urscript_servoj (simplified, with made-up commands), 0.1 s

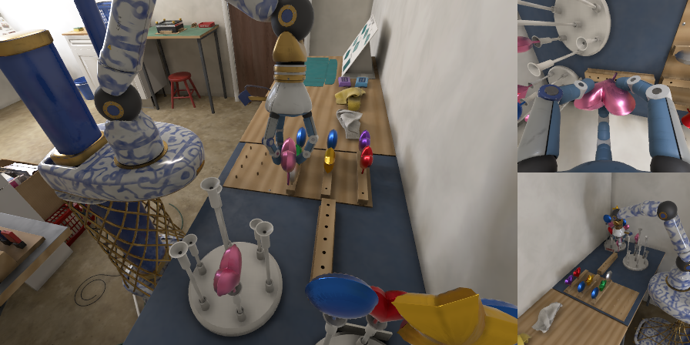R joints -23 25 -33 95 -4 61 -64, 525 -95 271, 0 -29 -96, 53 81 -25, 37, tips 0 -24 146, 24 14 146, -25 14 147. Torso joints 573. Base. Camera 601 -533 600, -23 73 -64, 97 24 -7
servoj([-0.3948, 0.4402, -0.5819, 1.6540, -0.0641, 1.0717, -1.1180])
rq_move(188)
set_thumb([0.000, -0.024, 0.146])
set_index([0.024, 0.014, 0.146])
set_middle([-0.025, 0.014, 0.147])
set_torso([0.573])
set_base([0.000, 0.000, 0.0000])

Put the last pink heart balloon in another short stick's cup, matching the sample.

servoj([-0.3229, 0.3864, -0.6030, 1.7623, -0.0866, 0.9892, -1.1940])
rq_move(216)
set_thumb([-0.001, -0.023, 0.146])
set_index([0.021, 0.014, 0.146])
set_middle([-0.021, 0.013, 0.146])
set_base([0.000, 0.000, 0.0004])
